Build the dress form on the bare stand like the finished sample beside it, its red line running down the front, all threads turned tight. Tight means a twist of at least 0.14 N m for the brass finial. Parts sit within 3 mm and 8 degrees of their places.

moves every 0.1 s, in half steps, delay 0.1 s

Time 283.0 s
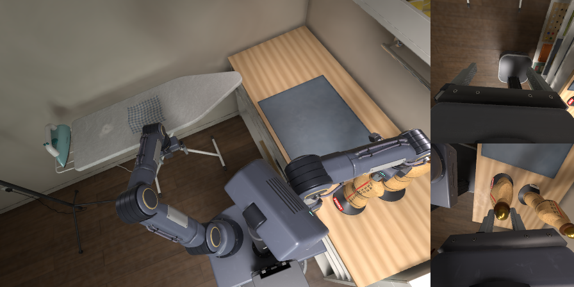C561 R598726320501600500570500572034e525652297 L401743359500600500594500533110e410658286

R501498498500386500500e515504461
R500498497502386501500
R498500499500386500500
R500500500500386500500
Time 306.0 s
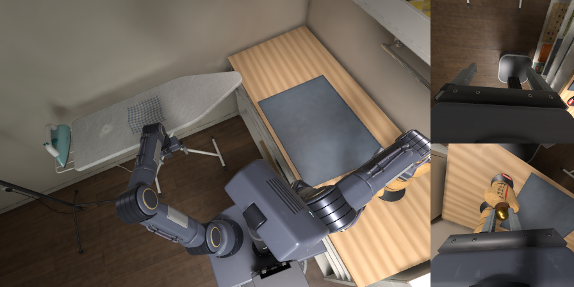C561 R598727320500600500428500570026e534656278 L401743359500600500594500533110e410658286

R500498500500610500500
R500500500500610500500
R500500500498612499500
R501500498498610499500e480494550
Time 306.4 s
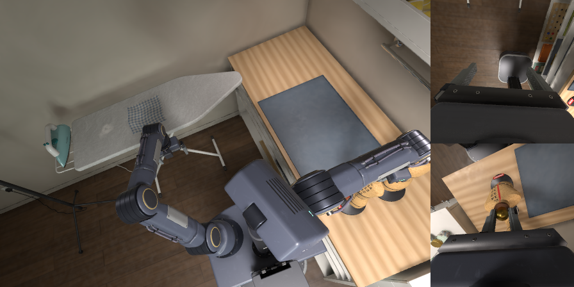C561 R598727320500600500500500600026e529653287 L401743359500600500594500533110e410658286

R501500498500610500500
R501500498500610500500
R500500500500610500500
R500500500500612500500
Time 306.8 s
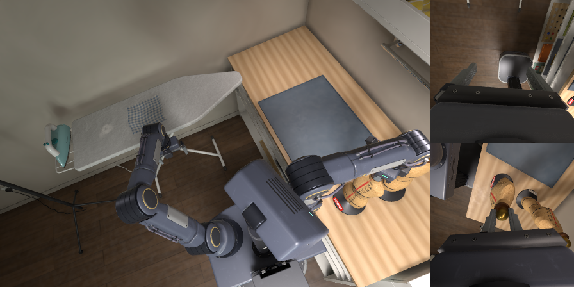C561 R598727320500600500573500569026e525652297 L401743359500600500594500533110e410658286

R500500500500610500500
R501500498500610500500
R500500500500606500500
R500500500500588500500
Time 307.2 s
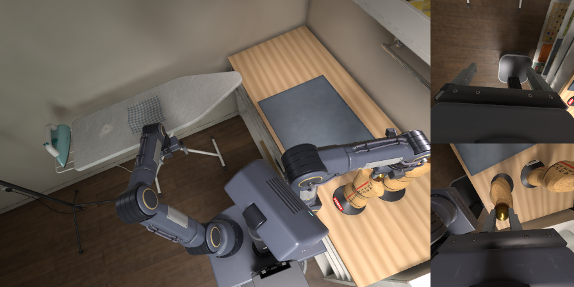C561 R598727320500600500600500496026e523652305 L401743359500600500594500533110e410658286

R500500500500568500500e497500529
R500500500500556500500
R500500500500554500500
R500498500500556500500
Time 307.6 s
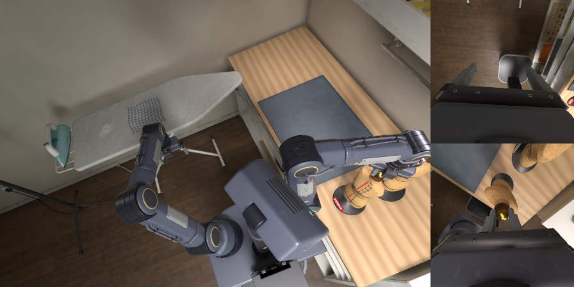C561 R598727320500600500586500449026e522652311 L401743359500600500594500533110e410658286

R501498498500552500500
R501498498500532500500
R500500497500512500500
hold
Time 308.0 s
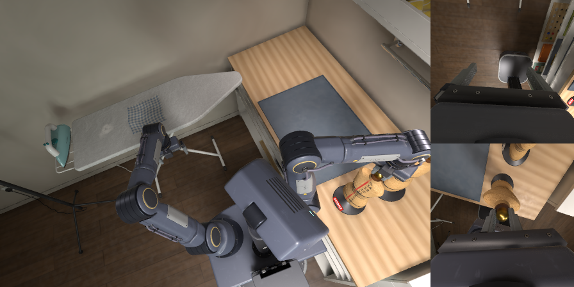C561 R599727320500600500568500427026e522653314 L401743359500600500594500533110e410658286

hold
R500500497500524500500
R500500497500542500500
R500500497500534500500
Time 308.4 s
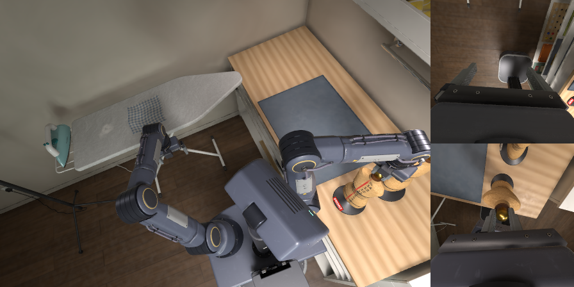C561 R599727320500600500560500420027e522653315 L401743359500600500594500533110e410658286

hold
hold
R498498499500518500500
R498498499500534500500
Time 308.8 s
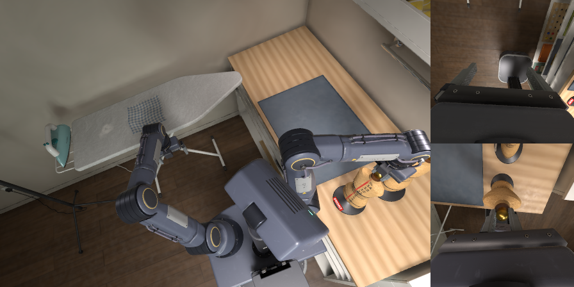C561 R599727320500600500551500414026e522653316 L401743359500600500594500533110e410658286

R500500497500542500500
R498500499500540500500e500504522
R500500500500526500500
hold
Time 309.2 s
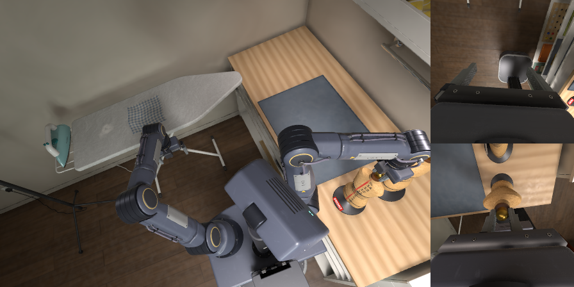C561 R598727320500600499527499404026e522654319 L401743359500600500594500533110e410658286

hold
R500498500502502501524
hold
hold
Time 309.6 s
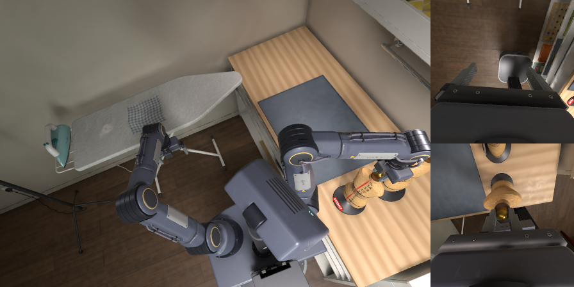C561 R598727320500600500525500403026e522654320 L401743359500600500594500533110e410658286

hold
hold
hold
R501498496
R500484497
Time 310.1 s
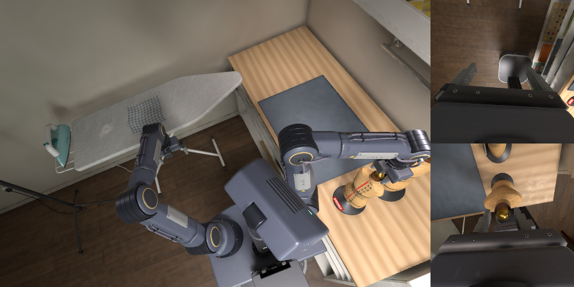C561 R598727320500600500524500403050e522654320 L401743359500600500594500533110e410658286

R499466502
R490444510
R481432523
R465432544
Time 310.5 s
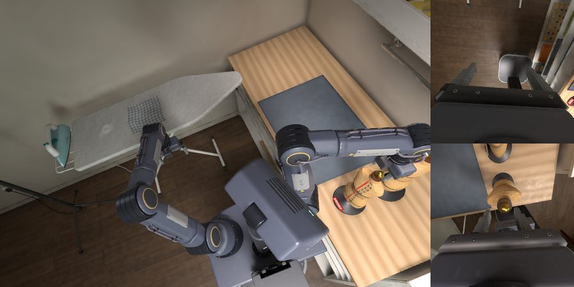C561 R597718322500600500524500403050e520654320 L401743359500600500594500533110e410658286

R452440562500500500500e457514516
R449460567e454522541
R454478563e458526556
R464492548e467524550
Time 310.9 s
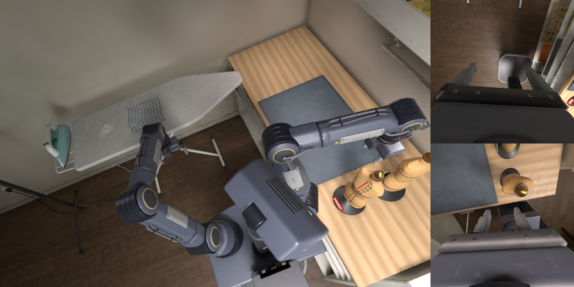C561 R587707334500600500524500403050e511657324 L401743359500600500594500533110e410658286

R475498529e477516530
R486500512e488508511
Re496502502
hold
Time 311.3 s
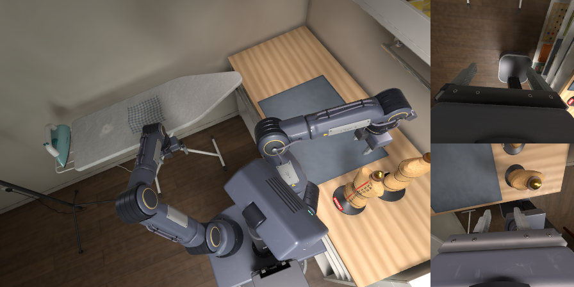C561 R583707340500600500524500403050e506660331 L401743359500600500594500533110e410658286

hold
hold
hold
hold
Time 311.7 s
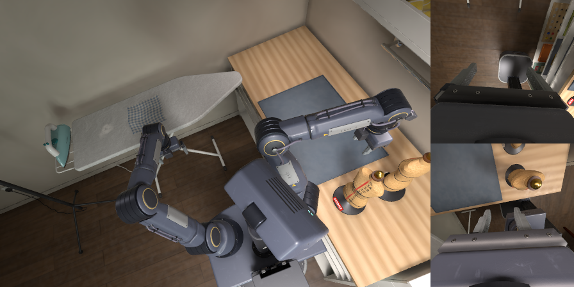C561 R583707341500600500524500403050e506660331 L401743359500600500594500533110e410658286

hold
hold
hold
hold
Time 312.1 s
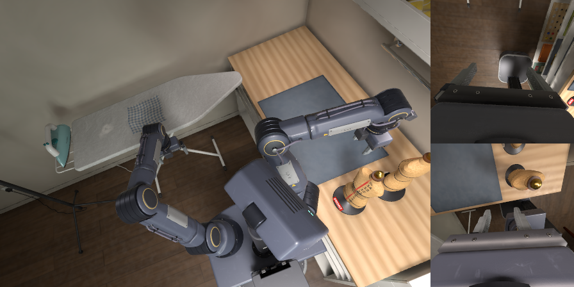C561 R583707340500600500524500403050e506660331 L401743359500600500594500533110e410658286

done
